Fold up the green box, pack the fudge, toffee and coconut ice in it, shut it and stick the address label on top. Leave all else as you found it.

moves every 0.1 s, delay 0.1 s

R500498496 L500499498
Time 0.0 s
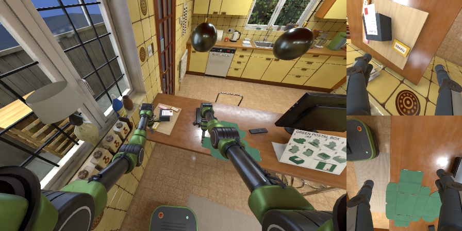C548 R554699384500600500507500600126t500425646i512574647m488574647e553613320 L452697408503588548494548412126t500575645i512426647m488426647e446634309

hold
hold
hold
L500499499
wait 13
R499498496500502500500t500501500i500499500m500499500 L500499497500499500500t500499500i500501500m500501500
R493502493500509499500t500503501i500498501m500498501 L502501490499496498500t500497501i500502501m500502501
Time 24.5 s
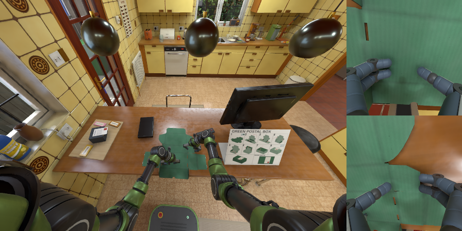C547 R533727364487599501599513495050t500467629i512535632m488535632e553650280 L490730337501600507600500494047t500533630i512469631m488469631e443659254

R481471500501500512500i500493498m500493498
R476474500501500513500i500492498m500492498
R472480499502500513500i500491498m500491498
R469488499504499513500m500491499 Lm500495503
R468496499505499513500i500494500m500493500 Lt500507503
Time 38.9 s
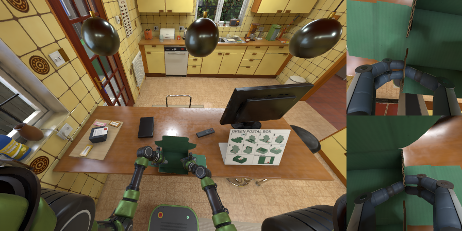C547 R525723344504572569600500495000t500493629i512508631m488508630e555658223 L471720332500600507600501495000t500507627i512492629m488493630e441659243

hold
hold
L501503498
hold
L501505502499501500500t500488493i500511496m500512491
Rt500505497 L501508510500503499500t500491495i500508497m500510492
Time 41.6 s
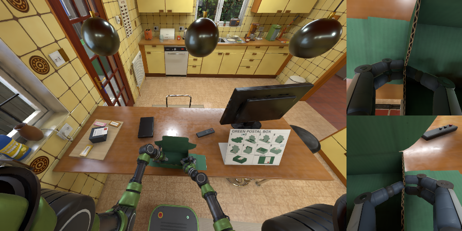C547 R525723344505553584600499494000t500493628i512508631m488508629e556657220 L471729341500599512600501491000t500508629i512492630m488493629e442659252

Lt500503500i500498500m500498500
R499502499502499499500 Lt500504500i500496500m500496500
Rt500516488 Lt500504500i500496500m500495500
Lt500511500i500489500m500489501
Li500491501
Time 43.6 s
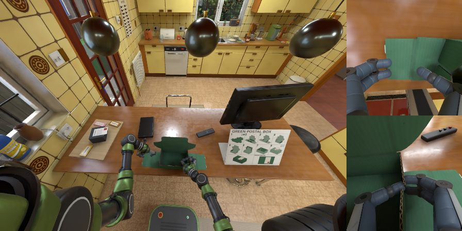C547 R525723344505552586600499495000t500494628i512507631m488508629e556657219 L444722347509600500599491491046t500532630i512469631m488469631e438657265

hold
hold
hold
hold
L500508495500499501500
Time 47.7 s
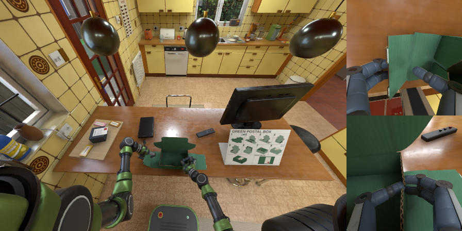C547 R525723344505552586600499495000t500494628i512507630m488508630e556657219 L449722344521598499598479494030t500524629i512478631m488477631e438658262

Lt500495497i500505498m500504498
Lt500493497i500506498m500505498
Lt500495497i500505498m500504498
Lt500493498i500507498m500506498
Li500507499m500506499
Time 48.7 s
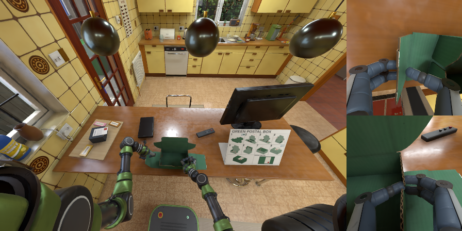C547 R525723344505552586600499495000t500494628i512507630m488508630e556657219 L449721344521598499598479494005t500510624i512488628m488488628e438658262

Lt500497499i500505499m500504499
Lt500497499m500504499
Lt500496499i500505499m500504499
hold
Li500505499
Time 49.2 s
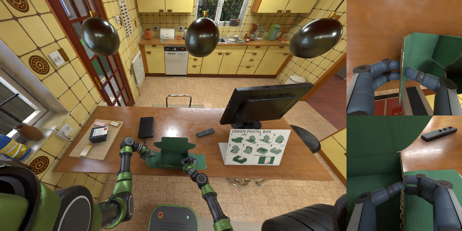C547 R525723344505552586600499495000t500494628i512507630m488508630e556657219 L449721344521598499598479494000t500507625i512492628m488491628e438658262

Lt500496499m500504499
Ri500483485m500488494 Li500506498
Lm500505499
Lt500495498i500507497m500505498
hold
Lt500494497
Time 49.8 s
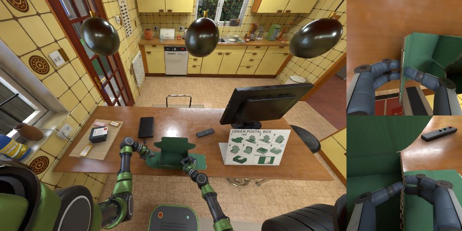C547 R525723344505552586600499495000t500494628i512507630m488508630e556657219 L449721344521598499598479494000t500507626i512492629m488492629e438658262

Lm500506498
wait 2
L503493499503500502500
L506486499506500503500
L509480499509500505500
L512477499511499506500
L518476498513499508500
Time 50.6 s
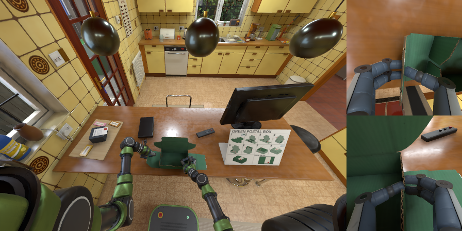C547 R525723344505552586600499495000t500494628i512507630m488508630e556657219 L451717344517598505598483493000t500507626i512492630m488492629e439658259

L523475498514498509500
L529476497515498511500
L535478497515497513500
L541482497511497515500
L545488497507496516500
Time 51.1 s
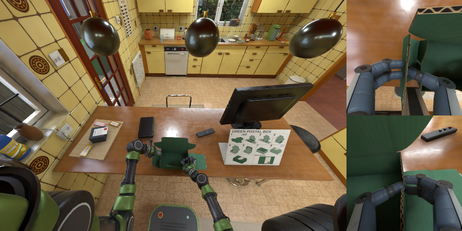C547 R525723344505551586600499495000t500494628i512507630m488508630e556657219 L461708344501597524600500495000t500508627i512492630m488491629e442659247

L546495497504496515500
L543501496502496514500t500494496i500506497m500506498
L531504497501497509500t500497498i500502499m500503499
L517504497t500500499i500499500m500501500
Lt500501499i500498500m500500501
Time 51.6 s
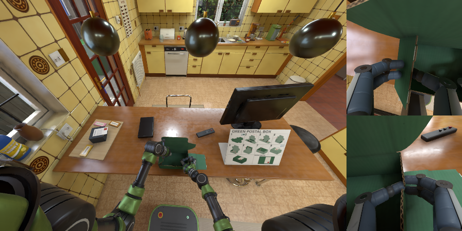C547 R525723344505552586600499495000t500494628i512507630m488508630e556657219 L476705343481594528598520499003t500510629i512492630m488488629e441659247

Lt500501499i500496500m500499501
Lt500502498i500495500m500498500
Lt500506499i500492500m500494500
Lt500508500m500493500
Lt500506501
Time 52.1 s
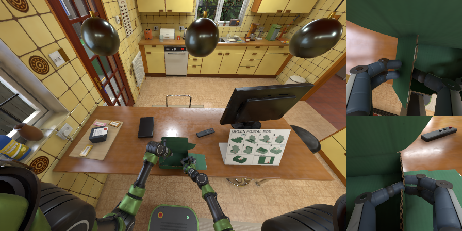C547 R525723344505552586600499495000t500494628i512507630m488508630e556657219 L477706343481594528598520500014t500515628i512485630m488484630e441659247

Lt500502501m500498500
L498499500501500499500t500504501i500495500m500496500
L492495500501502494500t500504501
L484490501502504487500t500505500i500495500m500496500
L476485502503506481500t500507500i500493500m500495500
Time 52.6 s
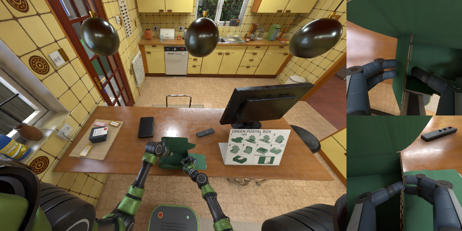C547 R525723344505552586600499495000t500494628i512507630m488508630e556657219 L476705343484595529599517499027t500522629i512479630m488478630e441659246

Ri500483484m500488495 L470483504505507479500t500504500i500496500m500497500
L464482506508507480500t500507500i500493500m500494500
L459484509510506483500t500504500i500496500
L452490511511505487500t500505500i500495500m500495500
L450495512512503490500
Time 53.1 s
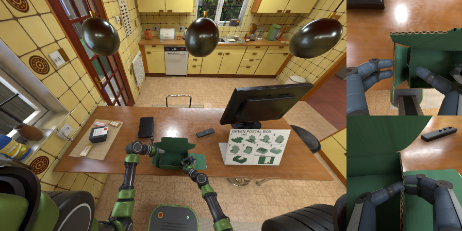C547 R525723344505552586600499495000t500494628i512507630m488508630e556657219 L463699346513592537599490490042t500530629i512471630m488471630e442659242

L462499509509502494500
L478500505
L492500501
hold
hold
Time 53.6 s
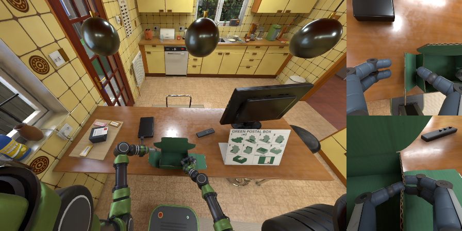C547 R525723344505552586600499495000t500494628i512507630m488508630e556657219 L452698349520587545598484486047t500532629i512469630m488469630e443659243

hold
R500501500502500500500 L489504502502499500500
R500500501504500500500 L477508504504499500500
L468511506506499500500
L467513506506499500500
L475522506506499500500
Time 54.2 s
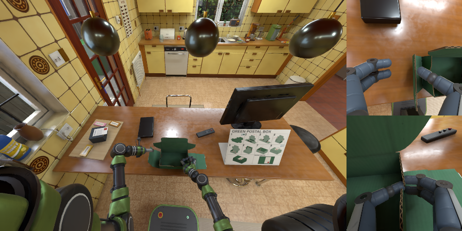C547 R525722344505550587600499495000t500494628i512507630m488508630e556657219 L445701351520585549598485486047t500532629i512469630m488469630e443659244

L487530506506500500500
L509526504504502496500
L528516502502505492500
L542506500501507489500
L548503499500509488500
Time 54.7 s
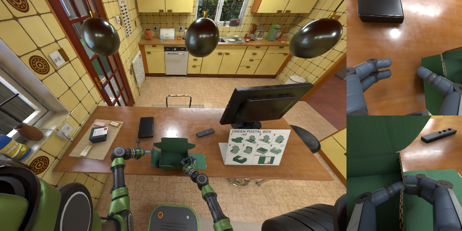C547 R525722344505550587600499495000t500494628i512507630m488508630e556657219 L445710353526581553597480483047t500532629i512469630m488469630e442659245

L549502499500510485500
L547504500499511484500
L545506500499509487500
L543509499t500500501
L539513497501502498500
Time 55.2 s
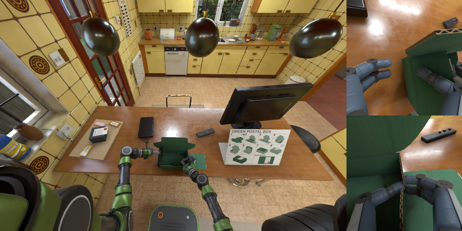C547 R525722344505550587600499495000t500493629i512507630m488508630e556657219 L465711353547574548588463471046t500532629i512469630m488469630e441659249

L534515497502499501500
L525518496503495507500
L516519495504490513500i500501500m500501500
L507517492503487518500t500501501
L501513489503486520500i500503500m500504500
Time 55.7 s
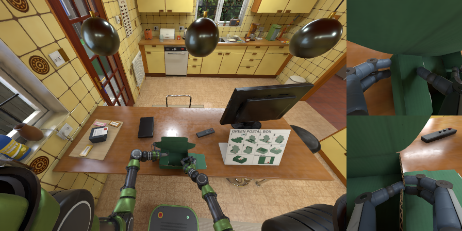C547 R525722344505550587600500495000t500493629i512507630m488508630e556657219 L476718352539576552592470475046t500532630i512469630m488469630e442659245

L498512492502487519500t500496498i500502499m500502499
L496514496502488517500t500495498
L496515500501490513500t500494498i500502499m500501499
L495515501501493510500i500502500m500501500
L496514501501495508500m500502500
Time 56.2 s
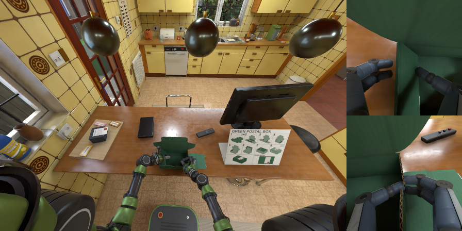C547 R525722344505550587600500495000t500493629i512507630m488508630e556657219 L474724350511581558599493491039t500528628i512472630m488471629e440659237

L496512500501496506500t500498500i500502500
L496509500t500498500i500502500m500502500
L496506500t500497500i500502500m500502500
L495502500500499501500t500496500i500503500m500503500
L495500500t500496499i500503500m500503500
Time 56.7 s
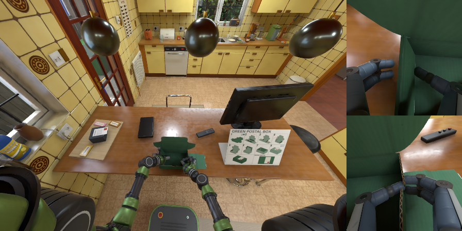C547 R525722344505550587600500495000t500493629i512507630m488508630e556657219 L473728351503581559600500495034t500526628i512475630m488474629e440659237

L494499500t500495499i500503500m500503500
L494498500t500494498i500504499m500504499
Ri500484486m500488493 L495498500t500493498
Lt500492497i500504499m500504499
Lt500492497i500503499
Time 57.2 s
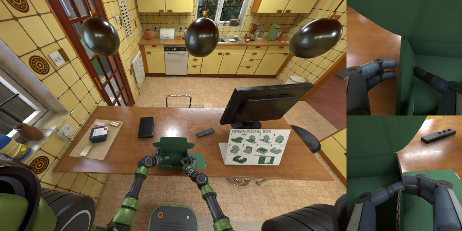C547 R525722345505549587600499495000t500493629i512506629m488508631e556657219 L471727350502581558600500496027t500523628i512479629m488479629e440659237

Lt500492497i500504499m500504499
Lt500491497i500504499m500504499
Lt500491497
Lt500490496i500504499m500504499
Lt500490496i500504499
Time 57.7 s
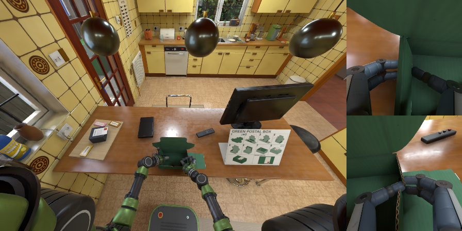C547 R525722345505549587600499495000t500493629i512506629m488508631e556657219 L471727350502581558600501496020t500520628i512483628m488483628e440659237

Lt500490496i500505499m500504500
Lt500489495i500505499m500505499
Li500506499
Lt500488494i500507498m500506498
Lt500488494m500507498
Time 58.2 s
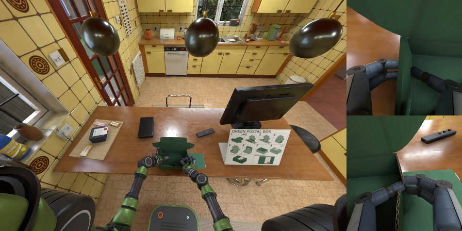C547 R525722345505549587600499495000t500493629i512506629m488508631e556657219 L471727350502581558600501496016t500518628i512484629m488485628e440659237

Lt500487493i500508497
Ri500485487m500487492 Lt500486493m500507498
Lt500486492i500509497m500508497
L499498500t500486492
L499497500t500485491i500510496m500509496
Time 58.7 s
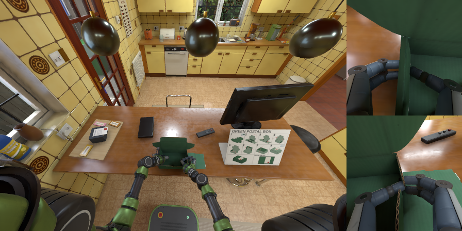C547 R525722345505549587600499495000t500493629i512506629m488508631e556657219 L471727351501581558600501496014t500516628i512486629m488486628e440659237

L499496500
L500496500
Lt500484490i500511495m500510496
hold
Lt500483489i500512495m500511495
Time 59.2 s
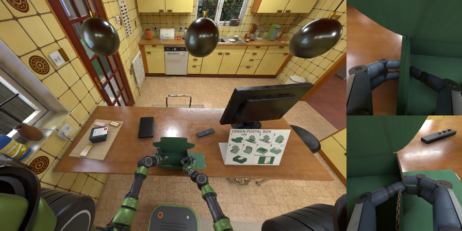C547 R525722345505549587600500495000t500494629i512506629m488508630e556657219 L471727351501581559600501496012t500515628i512486629m488486628e440658236

hold
Lt500483488i500512494m500512494
hold
hold
L500501499504501503500
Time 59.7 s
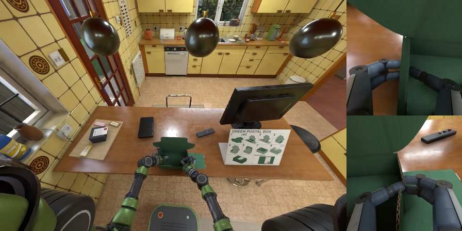C547 R525722344505549587600500495000t500494629i512506629m488508630e556657219 L471727351501581559600501496011t500515628i512487628m488487628e440659236

L500504499508501506500t500485490i500511495m500510495
L500507499510501506500t500486491i500510496m500509496
L500509499511501504500t500487492
L501510499512501501500m500508497
Ri500485488m500486491 L500512499512501500500t500490493
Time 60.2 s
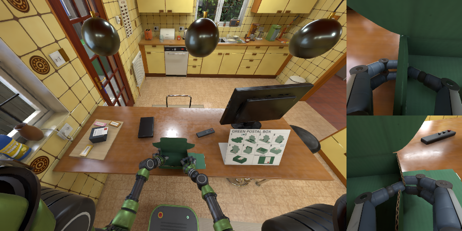C547 R525722345505549587600499495000t500493629i512506629m488508630e556657220 L471727352496576565600508496007t500511627i512487629m488488628e439658236

R500503500500500500500 L500513498511502499500t500493495i500508496m500507497
L500514498510503499500
hold
hold
hold
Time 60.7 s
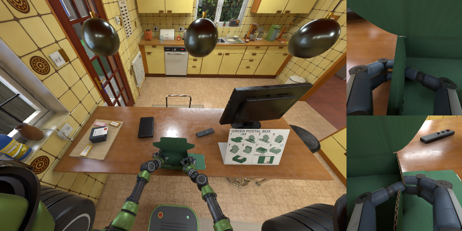C547 R525722345505549587600499494000t500493628i512506629m488508630e556657220 L471727353494570572599513496004t500507625i512485630m488487628e438658235

Lt500496497
L497515496
hold
L497515496501500493500t500498499i500508496m500506498
Ri500486489 L497514496500500490500t500499500i500507497m500505499
L497514496501500488500t500500501i500506497m500504499
L497515496503501489500t500501500m500504499
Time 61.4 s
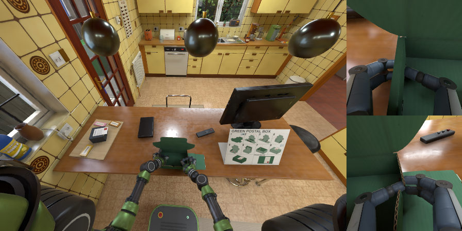C547 R525722344505549587600499494000t500493628i512506629m488508630e556657220 L471727353495570571599510497005t500508625i512485630m488486629e438658235

Lt500501500i500506497
Lt500501500i500506497m500504498
L496514494499502494500i500506497m500505498
L496511494493501494500m500505498
L496508494491501495500t500501501
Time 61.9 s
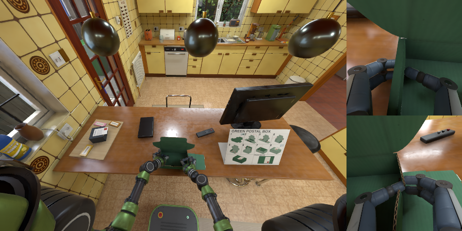C547 R525722344505549587600499494000t500493629i512506629m488508630e556657220 L471727353497569572600507497008t500509625i512484631m488484630e438658234

L497507494493502494500i500505498
Lt500499500i500505498
hold
hold
hold
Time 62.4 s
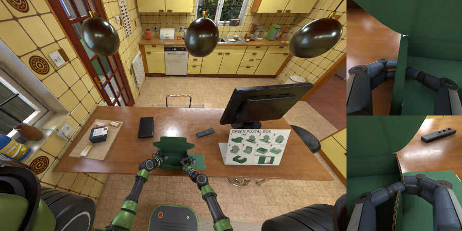C547 R525722344505550587600499495000t500493629i512506629m488508630e556657219 L471728352498575566600504498008t500510626i512485630m488485630e439658235

Rt500508495i500493495m500492495 L499504497
Rt500499500i500499500m500499500
Rt500498500i500501500m500501500
R500501501t500497500i500502499m500503500 Lm500505498
Rt500497500i500504499m500504500 Li500505498
Rt500492500i500508499m500509500
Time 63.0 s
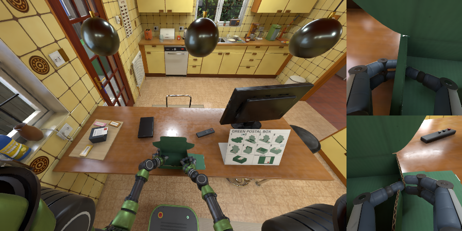C547 R525722344505549587600499495001t500491629i512508630m488509630e556657219 L471728352498575566600504498008t500510626i512485630m488485630e439658235

Rt500486500i500512500m500510500
Rt500486500i500509501
Rt500488500i500506501
hold
R497497500498500500500t500494499i500504500m500503500
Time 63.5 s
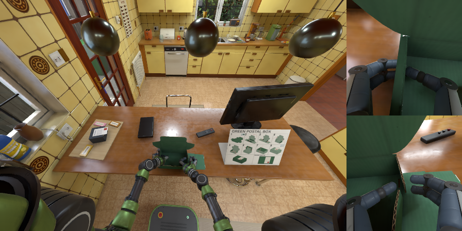C547 R525722344505549587600500495027t500476629i512519630m488519630e556657219 L471728352498575566600504498008t500510626i512485631m488485630e439658235

R494490500493499501500m500503500 Li500505499
R492484500488499501500t500496500i500504500m500504500 Lt500498499
R494481500485499501500t500501501
R497480498482499502500i500503500m500503500 Lt500497499m500504499
R500479497480499502500t500503500
